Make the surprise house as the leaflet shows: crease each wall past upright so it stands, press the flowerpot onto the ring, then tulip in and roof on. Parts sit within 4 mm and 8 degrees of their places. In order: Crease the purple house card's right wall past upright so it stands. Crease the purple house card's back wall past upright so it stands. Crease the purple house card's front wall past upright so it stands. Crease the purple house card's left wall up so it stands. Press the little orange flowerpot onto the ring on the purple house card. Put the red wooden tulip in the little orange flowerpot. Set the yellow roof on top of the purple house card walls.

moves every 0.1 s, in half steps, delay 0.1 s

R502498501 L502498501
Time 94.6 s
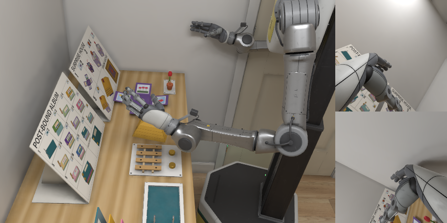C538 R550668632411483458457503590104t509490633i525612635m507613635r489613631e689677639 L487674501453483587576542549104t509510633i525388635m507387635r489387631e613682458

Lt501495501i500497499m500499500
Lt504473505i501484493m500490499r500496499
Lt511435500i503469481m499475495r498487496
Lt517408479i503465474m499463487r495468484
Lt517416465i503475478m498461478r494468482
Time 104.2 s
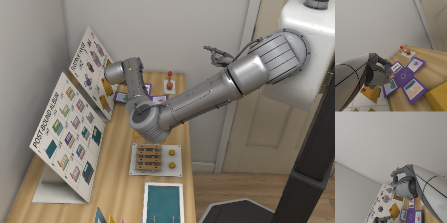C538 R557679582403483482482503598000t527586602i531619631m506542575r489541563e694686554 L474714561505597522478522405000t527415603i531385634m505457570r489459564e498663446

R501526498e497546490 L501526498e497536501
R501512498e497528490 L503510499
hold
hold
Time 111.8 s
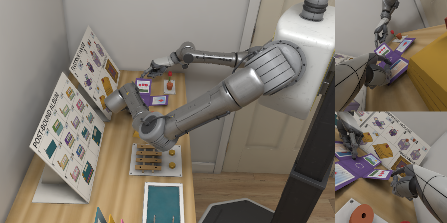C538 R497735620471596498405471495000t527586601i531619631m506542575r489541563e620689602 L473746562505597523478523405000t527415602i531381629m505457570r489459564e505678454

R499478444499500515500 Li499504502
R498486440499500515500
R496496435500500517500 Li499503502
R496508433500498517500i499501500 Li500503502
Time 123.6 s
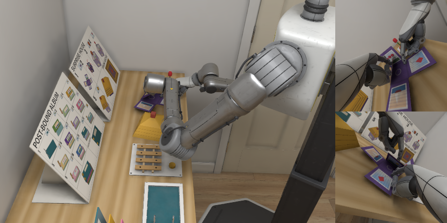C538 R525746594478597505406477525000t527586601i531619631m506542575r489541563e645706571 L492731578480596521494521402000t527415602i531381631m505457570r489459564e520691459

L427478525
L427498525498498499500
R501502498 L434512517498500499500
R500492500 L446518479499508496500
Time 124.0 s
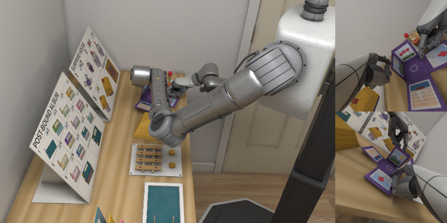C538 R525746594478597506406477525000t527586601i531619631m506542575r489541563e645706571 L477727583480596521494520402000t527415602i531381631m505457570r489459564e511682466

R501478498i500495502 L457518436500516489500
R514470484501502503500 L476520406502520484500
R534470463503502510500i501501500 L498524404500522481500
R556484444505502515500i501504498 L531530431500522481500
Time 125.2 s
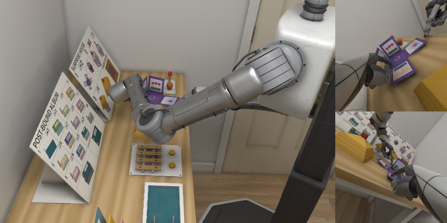C538 R544743574461591511412459525000t527586601i531618631m506542575r489541563e670706542 L478740569506597522474522406000t527415602i532381631m505457570r489459564e502675459

L502498501
hold
hold
R506512500 L508514507
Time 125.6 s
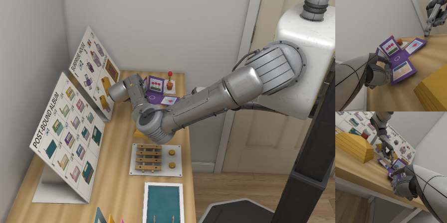C538 R544743574461591511412459525000t527586601i531618631m506542575r489541563e670706542 L478740569506597522474522406000t527415602i532381631m505457570r489459564e502675459

R509524503499502502500 L512528515
R509526505 L512532515
R503518503 L506526506
R491508501
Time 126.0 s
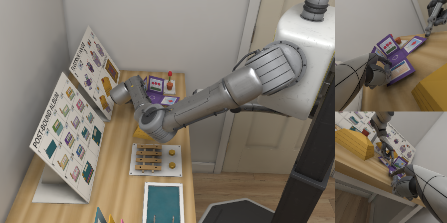C538 R545747575460591511413459526000t527586601i531618631m506542575r489541563e670705541 L479745571506597522474522406000t527415602i532381631m505457570r489459564e504676463

R482500502 L503506497
R486496503 L503504499499502502500i499502501
R494492504
R497480503 Li499503502
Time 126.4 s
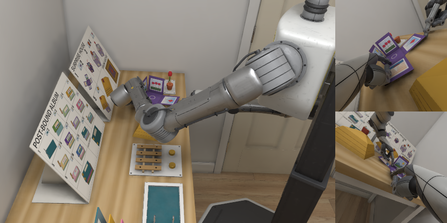C538 R542748575460591511413459526000t527586601i531618631m506542575r489541563e668706541 L479746571506597523473524407000t527415602i531379630m505457570r489459564e505677463

R492468504 Li500504502
R485458505e491502537 Li500504502
R478456507501500503500e486502540
R471456511502500505500e478504532
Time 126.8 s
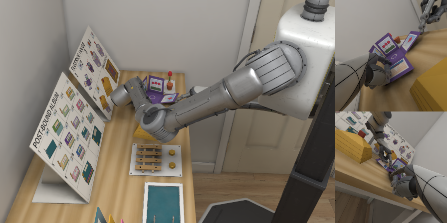C538 R540742576460591511413459526000t527586601i531618631m506542575r489541563e667707545 L480746571506597523473524407000t527415602i531380631m505457570r489459564e505677464

R466460513i501501500e469506527
R457464514501498504500e461506537
R452470517501500504500e455506537
R444480520502500507500e447508528
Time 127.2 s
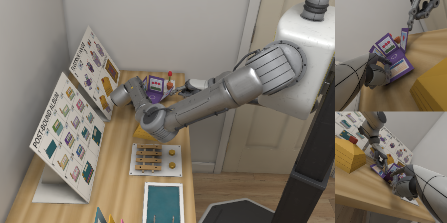C538 R533734579458590512414456525000t527586601i531618631m506542575r489541563e661707552 L480746571506597523473524407000t527415602i531380631m505457570r489459564e505677464

R441490521i500501499e443508522 Li500504501
R439498521502500505500e445504534
R439506521502500507500e447500534 Li500505501
R444518520
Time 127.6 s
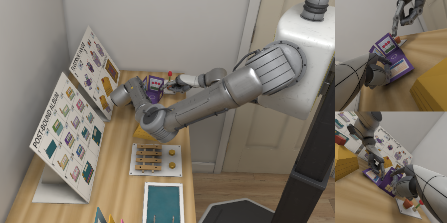C538 R521732584455588513415453525000t527586601i531618631m506542575r489541563e650709558 L479746572506597523473524407000t527415602i531380630m505457570r489459564e505677464

R449526518 Li500506502
R456532516
R461536514i499500500 Li500506503
R471536511
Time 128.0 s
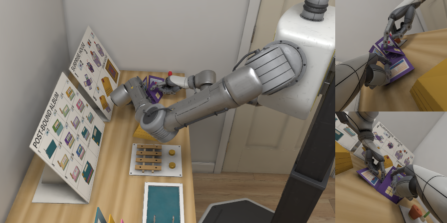C538 R509737588453587513416451524000t527586601i531619630m506542575r489541563e640709561 L480746572506597523473524407000t527415602i531381630m505457570r489459564e505677464

R480530508i499500501
R492518504
Ri500499501
Ri501500500
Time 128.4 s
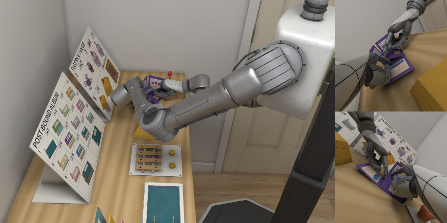C538 R505743589453587513416451524000t527586601i530620631m506542575r489541563e635709559 L479746572506597523473524407000t527415602i531381631m505457570r489459564e505677463

R500500500i501499500
hold
Ri501500500
Ri500499500
Li500506501
Ri500498500
hold
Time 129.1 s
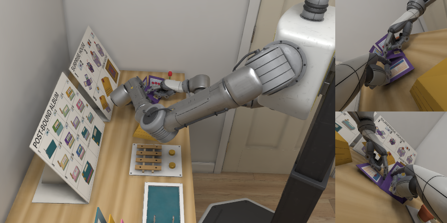C538 R505743589452587513416451524000t527586601i531620631m506542575r489541563e635709559 L479746572506597523473524407000t527415602i531381631m505457570r489459564e505677463

Li499506502
Ri500498501 Li499507502
Ri500497501
hold
Li500507503
Ri500497502
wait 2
Ri501497501
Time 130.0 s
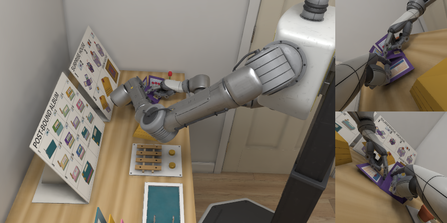C538 R505743589452587513417451524000t527586601i531619631m506542575r489541563e634709559 L480746572506597523473524407000t527415602i531382631m505457570r489459564e505677463

R503498499i501498501
R515480495
R529460489
R546450485i500500499m500500497
R559452479i499501499 Li499506502
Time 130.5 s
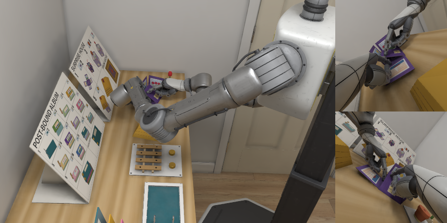C538 R507739588453587513416451524000t527586601i532617632m506542575r489541563e638709559 L479746572507597523473524407000t527415602i531382631m505457570r489459564e505677463

R569464474499500497500
R573474475498500493500
R563480484495502485500i500501500m500500497
R551476495493504478500
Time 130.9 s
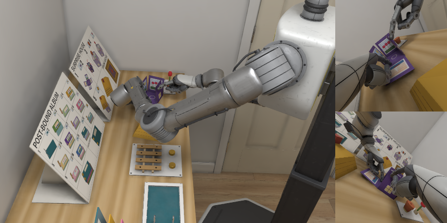C538 R521732584455588513415453525000t527586602i531618631m505542573r489541563e651708559 L480746572506597523473524407000t527415602i531382631m505457570r489459564e505677463

R535464504490506473500 Li500506501
R522452510491506471500m501500497e469490561
R510444512492506469500e448490562
R504446512491506471500e438490554 Li500507502
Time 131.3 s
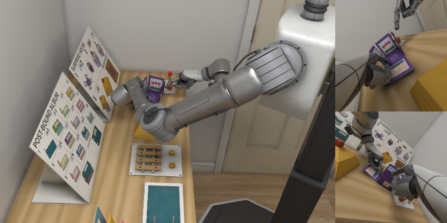C538 R529725584470595509410469530000t527585602i531619631m505543572r489541563e652707567 L480746572506597523473524407000t527415602i531382631m505457570r489459564e505677464

R502462507494504481500 Li500506502
hold
L502504494i500506503
hold
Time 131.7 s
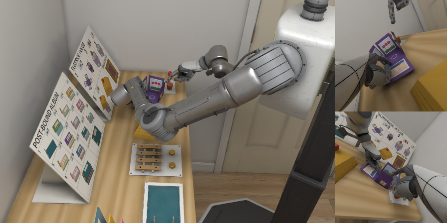C538 R531718585483598506408482534000t527585602i531619631m506543571r489541563e644705574 L480746572506597523473524407000t527415602i531382630m505457570r489459564e505677464

Li499507503
Li499507502
hold
R498500499
hold
